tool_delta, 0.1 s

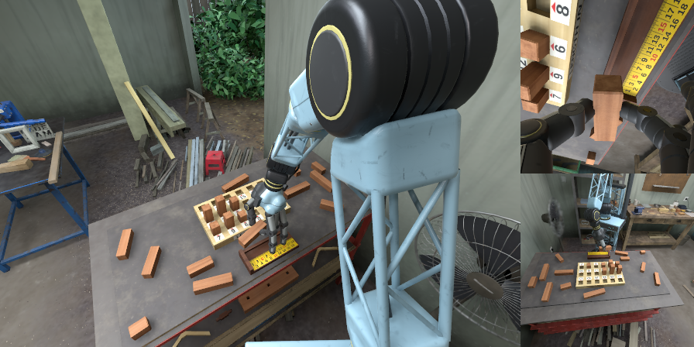R -7 667 495, -26 95 -15, 71 9 -69, 25, tips 0 -26 175, 30 95 177, 0 23 177, -30 95 176. Base. Camera 823, 0 65 76, 100 0 0

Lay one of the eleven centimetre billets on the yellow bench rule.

R531532547499494528486t500528487i500500500m500457477r500500500 B500500500
